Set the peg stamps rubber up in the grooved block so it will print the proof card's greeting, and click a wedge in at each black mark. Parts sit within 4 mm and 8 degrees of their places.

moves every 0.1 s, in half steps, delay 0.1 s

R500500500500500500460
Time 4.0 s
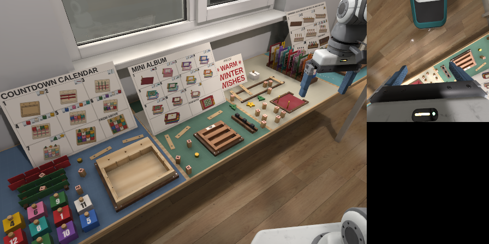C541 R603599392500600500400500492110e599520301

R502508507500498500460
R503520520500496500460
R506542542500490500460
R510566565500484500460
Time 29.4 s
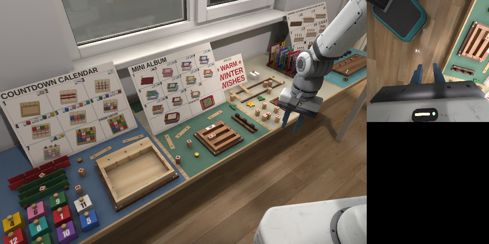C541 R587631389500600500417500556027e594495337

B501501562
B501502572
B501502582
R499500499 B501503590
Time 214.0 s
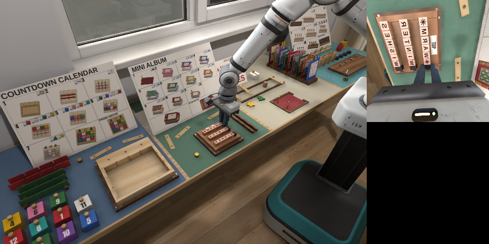C541 R542664435500600500445500583014e597531426

R500502500
R500496500
R500492500
hold
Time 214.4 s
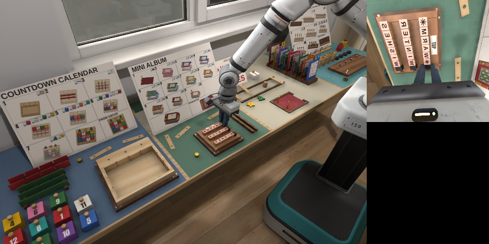C541 R542664435500600500445500583014e597531426

hold
hold
R500500500
R500504500499500501513
hold
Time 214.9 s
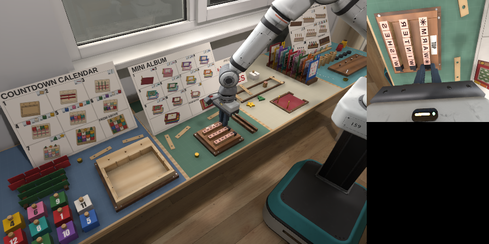C541 R542664435500600501445500583014e597531426

hold
hold
hold
hold
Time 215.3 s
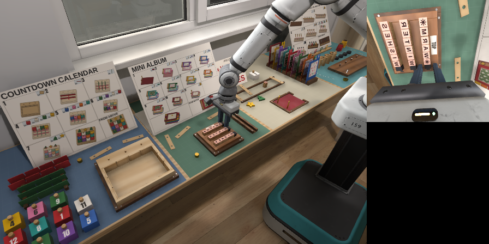C541 R542664435500600500445500583027e597531426

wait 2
R500484500
R500462500
R500428494
R498400484500500500540
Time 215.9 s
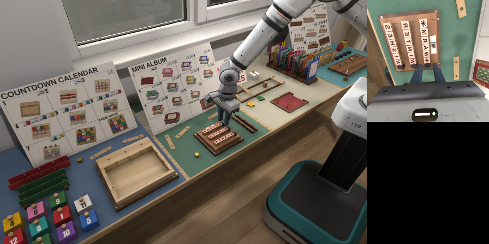C541 R542660435499600500445500583027e599528426

R494386466500500500540
R491390449500500497540
R489422451500500497540
R492458465500500500533
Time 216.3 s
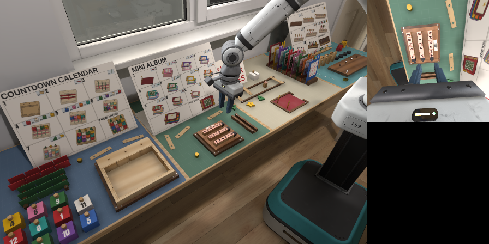C541 R541637428500600500445500583037e609516421

R497484483
hold
hold
hold
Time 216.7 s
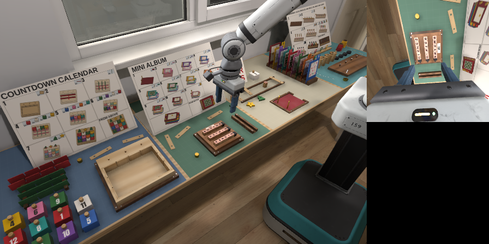C541 R540631424500600500445500583070e611514418

hold
hold
hold
hold
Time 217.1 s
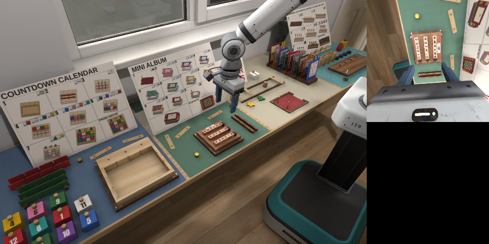C541 R540632424500600500445500583070e611514418

hold
hold
hold
hold
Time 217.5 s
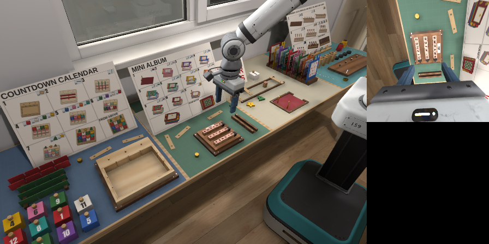C541 R540632424500600500445500583070e611514418

done
